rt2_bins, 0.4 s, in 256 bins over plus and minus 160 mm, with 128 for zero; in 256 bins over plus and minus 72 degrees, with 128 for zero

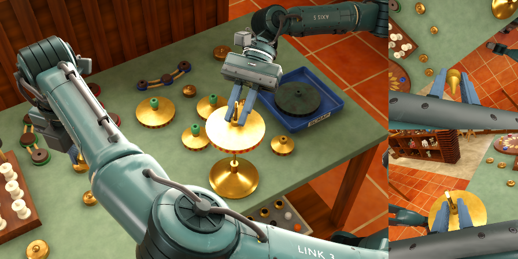R 441 -33 216, -6 86 -50, 100 7 0, 17. L 592 224 295, -1 0 -100, -99 -11 1, 27. Base. Camera 195 504 891, 35 -54 -77, -87 -49 -5

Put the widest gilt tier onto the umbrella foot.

0 128 127 70 128 128 128 255 128 128 128 128 128 128 255 128 128 128
